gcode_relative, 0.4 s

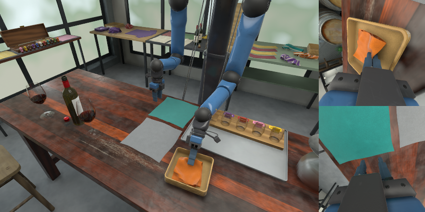R 368 -167 87, 0 0 -100, 100 0 0, 38. L 640 232 33, 65 15 -75, -73 -18 -66, 6. Base. Camera 1130 426 724, -64 -49 -59, -60 80 -1

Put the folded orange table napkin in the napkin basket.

T2 G91 G1 X-3.0 Y-0.7 Z-3.7 A0.5 B-0.6 C0.0 S13.5
